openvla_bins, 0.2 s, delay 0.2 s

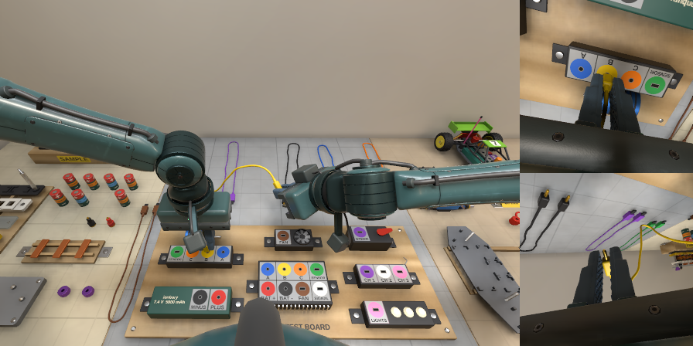R 47 38 521, -47 6 88, -79 42 -45, 10. L -104 134 489, 1 73 68, -100 1 0, 10. Base. Head 0 43. Camera 1295, 0 -73 -68

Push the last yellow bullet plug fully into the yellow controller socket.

128 128 128 128 128 128 0 128 131 131 128 128 128 1 128 128 128 128 128
